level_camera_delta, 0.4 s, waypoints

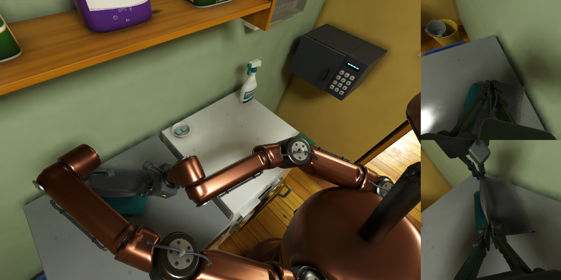R -204 727 296, -66 75 4, 0 -6 100, 6. L -428 726 295, -44 89 6, 0 -7 100, 7. Camera 842, 5 80 60, 100 -7 0

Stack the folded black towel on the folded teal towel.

R500509487497500499498 L500509488495500498498
